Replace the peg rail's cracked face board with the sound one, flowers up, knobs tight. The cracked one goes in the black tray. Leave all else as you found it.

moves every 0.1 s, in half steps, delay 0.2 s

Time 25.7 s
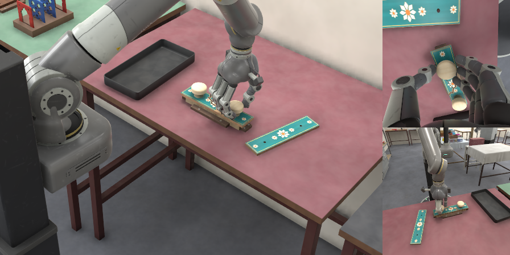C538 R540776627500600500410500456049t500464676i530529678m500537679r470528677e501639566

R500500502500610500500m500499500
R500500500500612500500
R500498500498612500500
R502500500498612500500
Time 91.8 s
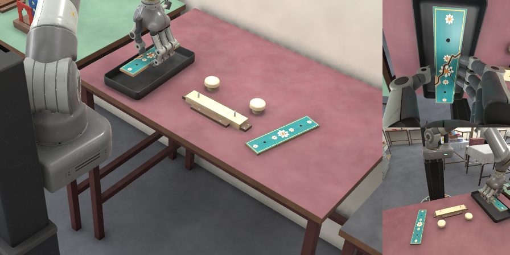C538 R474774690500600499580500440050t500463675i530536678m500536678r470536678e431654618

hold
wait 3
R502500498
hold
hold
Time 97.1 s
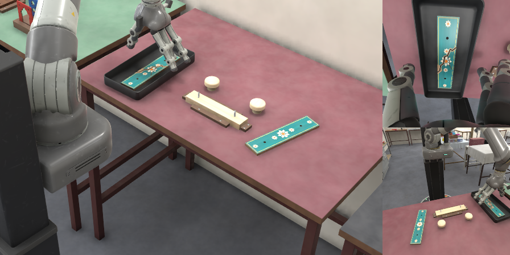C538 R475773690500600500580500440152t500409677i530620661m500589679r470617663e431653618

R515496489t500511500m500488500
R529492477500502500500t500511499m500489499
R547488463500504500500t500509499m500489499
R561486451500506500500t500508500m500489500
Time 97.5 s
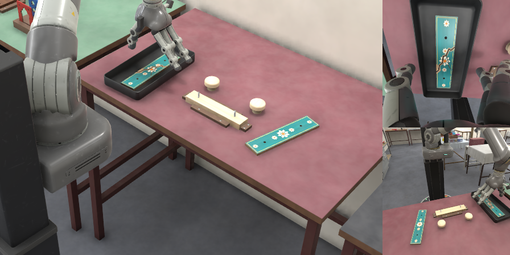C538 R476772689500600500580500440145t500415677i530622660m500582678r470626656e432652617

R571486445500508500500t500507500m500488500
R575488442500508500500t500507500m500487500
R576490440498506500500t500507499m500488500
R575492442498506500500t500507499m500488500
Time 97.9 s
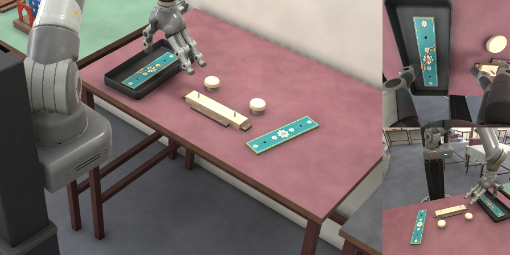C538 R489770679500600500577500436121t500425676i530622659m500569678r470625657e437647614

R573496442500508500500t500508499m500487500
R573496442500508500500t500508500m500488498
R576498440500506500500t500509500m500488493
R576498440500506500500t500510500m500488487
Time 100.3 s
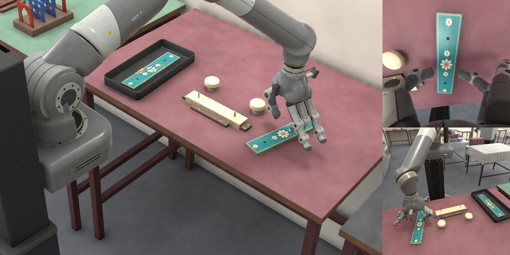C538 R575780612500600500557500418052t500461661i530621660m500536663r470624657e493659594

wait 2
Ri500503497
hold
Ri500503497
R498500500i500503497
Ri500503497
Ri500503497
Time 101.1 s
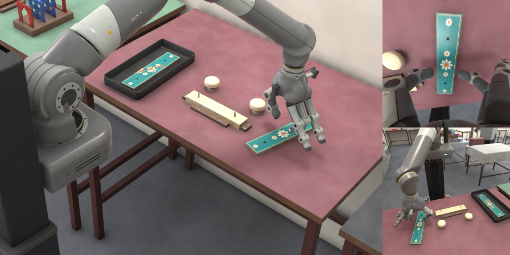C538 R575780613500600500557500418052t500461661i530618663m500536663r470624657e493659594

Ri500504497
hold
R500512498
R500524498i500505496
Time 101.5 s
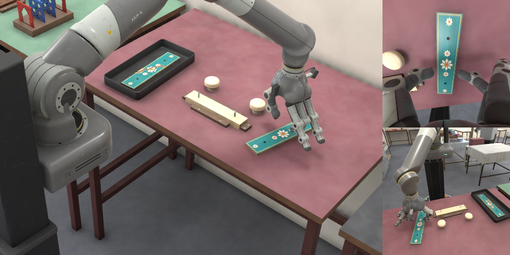C538 R575780613500600500557500418052t500461661i530617664m500536663r470624657e493659594

R500534498i500505496
R500538500i500504496
R500532500
R500522500i500503497
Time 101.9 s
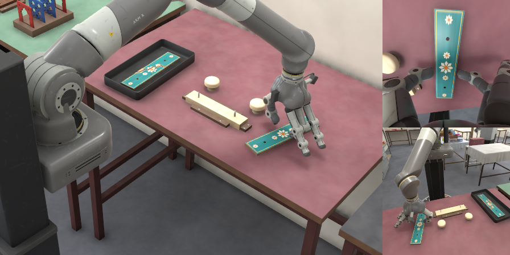C538 R575786612500600500557500418052t500461661i530623659m500536663r470624657e494662594

R500510500i500503497
hold
hold
hold
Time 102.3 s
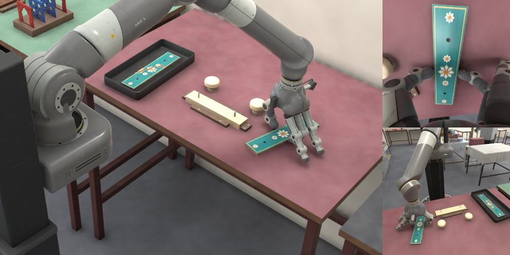C538 R575790612500600500557500418052t500461661i530621660m500536663r470624657e495665595

Ri500503497
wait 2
Rt500506497i500505495m500495497
Ri500505495
R500502500m500500499
R500502500t500500501i500505496m500498500
Rt500501501i500503497m500496500r500498502
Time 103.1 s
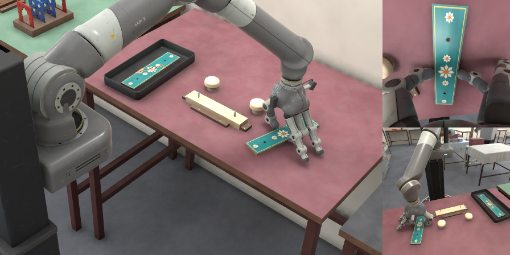C538 R575790612500600500557500418047t500464659i530619662m500534661r470624657e495665595

Rt500502499i500502498m500495498r500497503
Rt500503498i500500499m500495498r500496503
Ri500501499
Rr500498502
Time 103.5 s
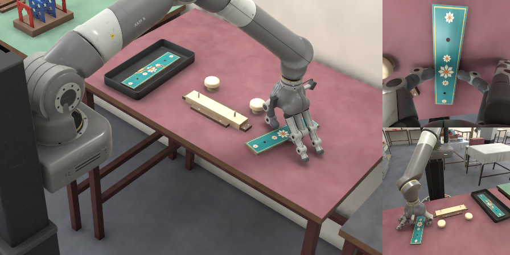C538 R575790612500600500557500418046t500464659i530619662m500533661r470623658e495665595

Rt500504498m500494498r500496503
Ri500503498r500495504
hold
R500500500t500506498i500501499m500492498r500496503
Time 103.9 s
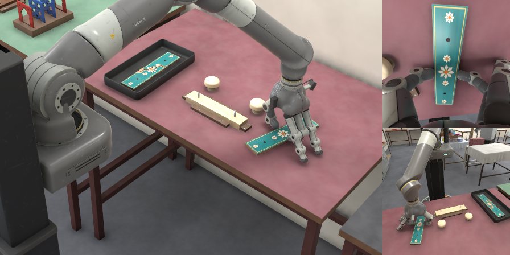C538 R575790612500600500557500418047t500464659i530616664m500533660r470618663e495665595

hold
R500498500t500507497i500498501m500490497r500496503
Ri500497502r500496502
R500496500i500495503m500489496r500497502
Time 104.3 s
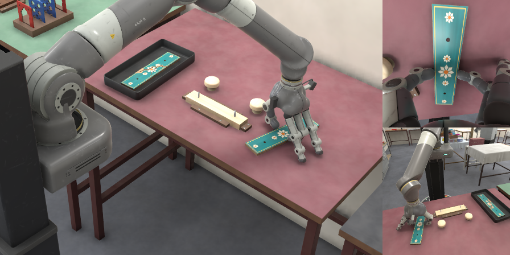C538 R575790612500600500557500418047t500464659i530617663m500533660r470614666e495665595

R500492500t500508497i500494504m500488496r500497502
R500488500i500493504m500487495r500497502
R500488500t500509497i500494504m500486495r500496502
R500490500
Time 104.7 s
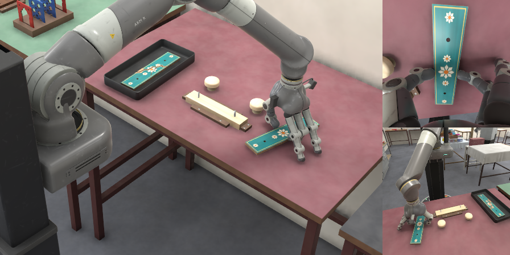C538 R575789612500600500557500418047t500464659i530612667m500533660r470610668e495664595

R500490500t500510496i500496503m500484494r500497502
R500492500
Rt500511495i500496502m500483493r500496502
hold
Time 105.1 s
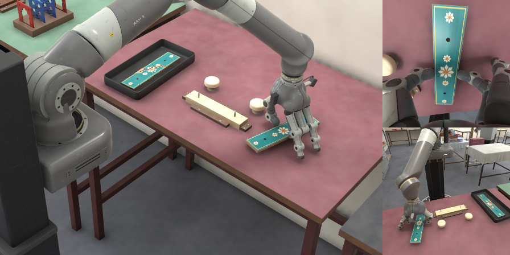C538 R575787612500600500557500418046t500464659i530605671m500533660r470606671e494663594

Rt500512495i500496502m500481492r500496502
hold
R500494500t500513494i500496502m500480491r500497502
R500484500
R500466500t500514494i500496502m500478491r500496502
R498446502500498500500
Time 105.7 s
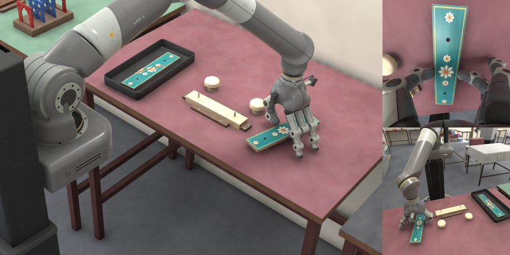C538 R575786612500600500557500418046t500464659i530601673m500533660r470601673e494662594

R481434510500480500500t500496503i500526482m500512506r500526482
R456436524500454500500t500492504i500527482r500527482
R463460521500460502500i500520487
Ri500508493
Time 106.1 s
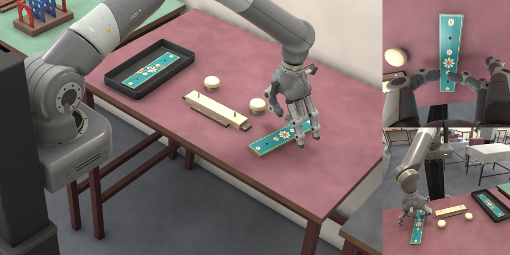C538 R573776613500600500562500422017t500475654i530602673m500515654r470602673e491655593

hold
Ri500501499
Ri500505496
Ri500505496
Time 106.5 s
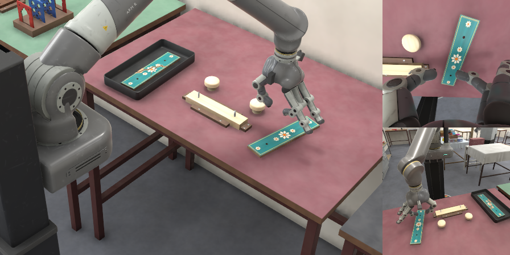C538 R569771616500600500575500434040t500468657i530622660m500530660r470624657e488649593

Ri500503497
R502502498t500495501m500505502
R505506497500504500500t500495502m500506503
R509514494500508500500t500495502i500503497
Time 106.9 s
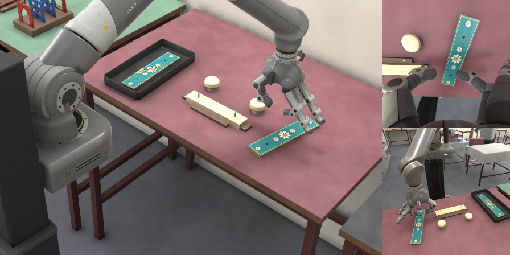C538 R569771616500600500575500434040t500467658i530625657m500531660r470624657e488649593

R515522489500514500500
R519526486500516500500
R521528486500516498500t500499501
R519528486500516498500
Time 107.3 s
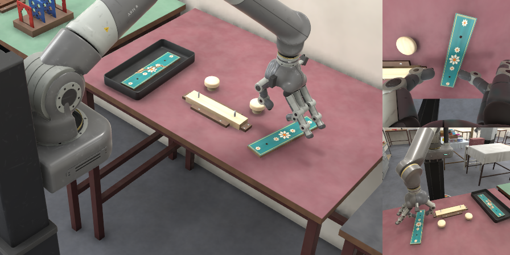C538 R571774614499600500571500429050t500462659i530622659m500536663r470624657e490652593

R515520489500512500500
R509512494500508500500
R505506497
hold
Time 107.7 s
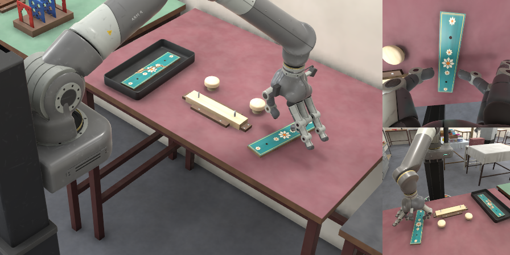C538 R575780612499600500562500422051t500462660i530623659m500536663r470624657e494658593

hold
R500500500
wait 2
R502512498
R502524498
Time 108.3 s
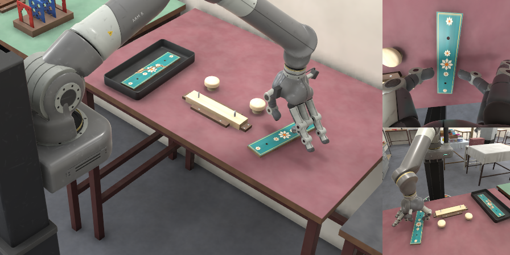C538 R575780611500600500561500421051t500462660i530623659m500536663r470624657e494658593

R502534498
R500538500
R500532500
R500522500
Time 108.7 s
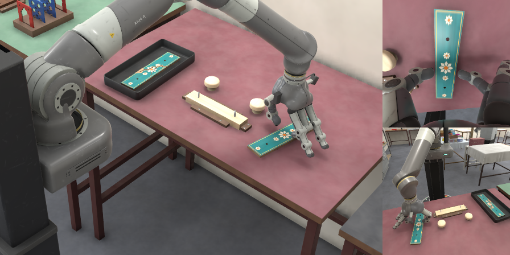C538 R576786611500600500561500421051t500462660i530623659m500536663r470624657e495662593

R500510500
hold
hold
hold
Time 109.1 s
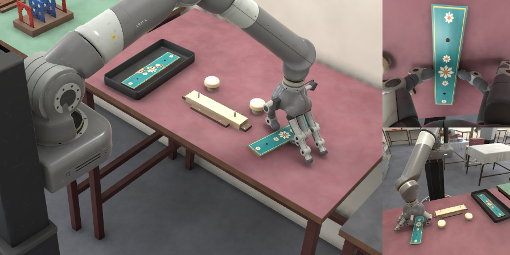C538 R576790611500600500561500421052t500461660i530623659m500536663r470624657e497665593

hold
Rt500506497i500502498m500495497
hold
R500502500t500500499
R500502500t500502500i500502499m500496500r500498502
Ri500500499r500496503
Rt500504498i500499501m500496498
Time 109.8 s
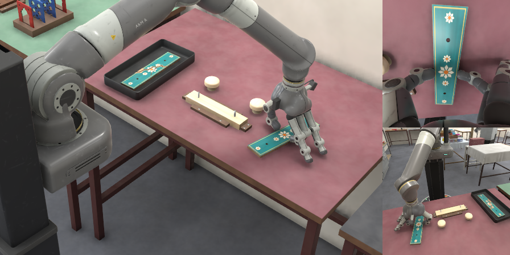C538 R576790611500600500561500421047t500464659i530622660m500533660r470624657e497665593

Ri500496503r500497502
Ri500495504r500496503
Ri500497503
Ri500498502
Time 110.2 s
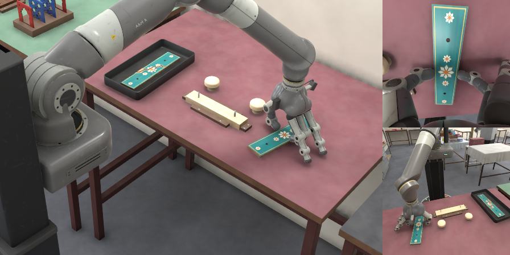C538 R576790611500600500561500421047t500464658i530620661m500534660r470620661e497665593

hold
Ri500499500r500499501
R500498500i500502498r500499501
Ri500501499
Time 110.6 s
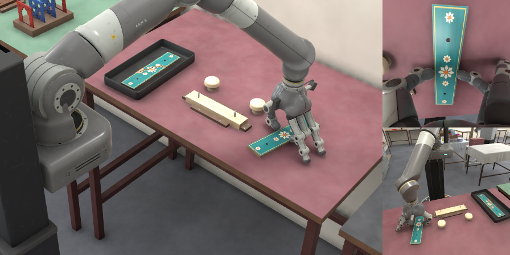C538 R576790611500600500561500421047t500464658i530617664m500534660r470617663e497665593

R500496500i500499501m500495499r500499501
R500492500
R500488500t500505498i500496503m500493498r500497502
R500488500
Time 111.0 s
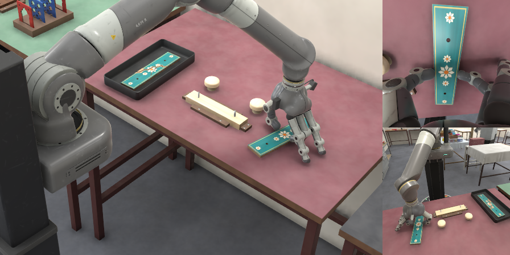C538 R576790611500600500561500421047t500464658i530617663m500534660r470616664e496665593

R500490500t500506498i500497502m500491497r500496502
R500490500i500497502r500497502
R500492500t500507498i500496502m500490497r500497502
Ri500496503m500489496r500497502
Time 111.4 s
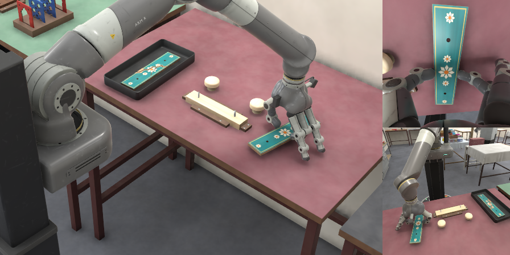C538 R576787611500600500561500421047t500464658i530613666m500534660r470612667e496663593

hold
Rt500508497i500497502m500487495r500497502
hold
R500492498t500509496m500485494r500496502
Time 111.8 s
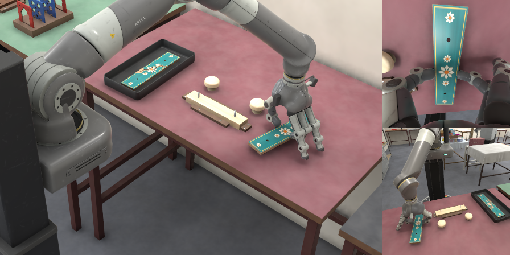C538 R576787611500600500561500421047t500464658i530609669m500534660r470609669e496663593

R500480500i500497502r500496502
R498460502500498500500t500510496i500496502m500484494r500496502
R493434505500494500500
R472426517500470500500t500511495i500496502m500482493r500497502
R435438536500432500500
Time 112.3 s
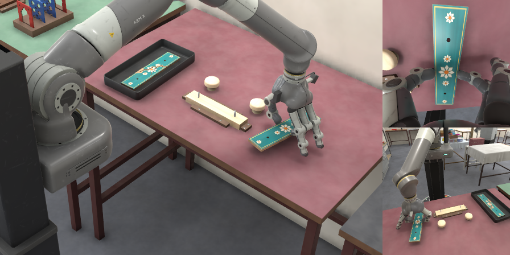C538 R575781611500600500562500422047t500464658i530604671m500534660r470604671e493657592

R407460554498404500500t500512495i500496502m500481492r500496502
R393482562498392500500
R391498563498388502500t500513495i500496502m500479492r500496502
R393500562498388502500
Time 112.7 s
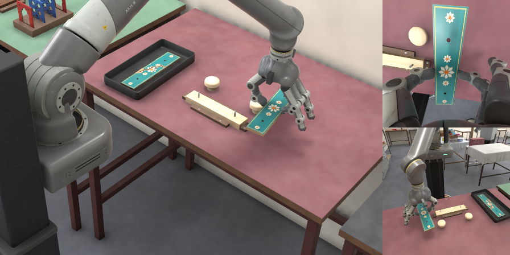C538 R563769618501600500590499457046t500464658i530602673m500534660r470602673e485644591

R396504560500392502500t500514494i500496502m500478491r500496502
R400512557500400502500
R419524545500418502500
R449534530500448502500
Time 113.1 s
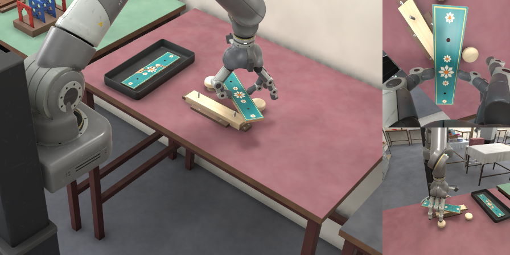C538 R539769632501600500591499540046t500464658i530598675m500534661r470598675e477635590

R475538513500476502500
R493530505500492502500
R500516500
hold
